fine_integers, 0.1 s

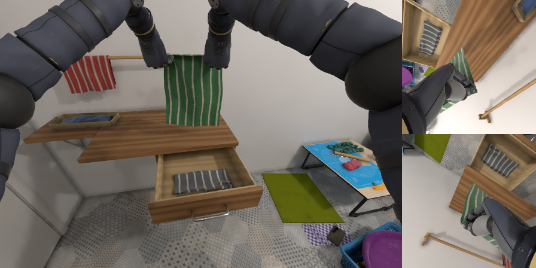R 718 -66 1160, 98 -2 -17, -17 0 -98, 0, tips 14 39 125, 21 48 125, 6 48 126, -12 47 122, -28 49 109. L 741 143 1160, 97 -19 -17, 17 -4 98, 0, tips 16 -42 125, 21 -52 126, 4 -46 125, -13 -47 122, -28 -49 109. Base. Head 0 33. Camera 139 0 1219, 84 0 -54, 0 -100 0
71762,-6572,116043,-13280,13511,-11366,0,1404,3941,12460,2122,4801,12491,639,4808,12600,-1225,4720,12194,-2804,4927,10899,74064,14254,115982,14344,11806,9926,0,1558,-4168,12477,2133,-5222,12622,380,-4632,12534,-1251,-4712,12204,-2780,-4897,10914,0,0,0,11,5751

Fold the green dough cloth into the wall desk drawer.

71756,-6582,116044,-13278,13519,-11367,0,1996,7574,10532,1893,2962,11609,500,3749,11998,-1223,4785,12187,-2794,4921,10898,74062,14260,115985,14346,11807,9922,7,1999,-7758,10531,1878,-2883,11513,502,-3727,12013,-1250,-4750,12202,-2780,-4892,10914,0,0,-1,7,5751
